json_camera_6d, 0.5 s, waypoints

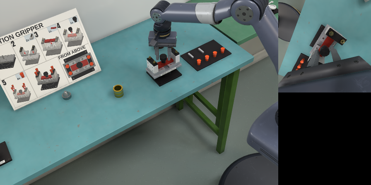R 104 -153 1398, 8 68 73, -98 -6 16, 38. Base. Camera 1030, -9 -68 -73
{"arm": {"position": [0.104, -0.153, 1.398], "rotation": [-0.151, 0.732, -0.664, -0.985, -0.055, 0.164], "gripper": 0.038}, "base": [0.000, 0.000, 0.000]}

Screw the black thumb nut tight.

{"arm": {"position": [0.103, -0.154, 1.398], "rotation": [0.803, 0.384, -0.455, -0.589, 0.626, -0.511], "gripper": 0.038}, "base": [0.000, 0.000, 0.000]}
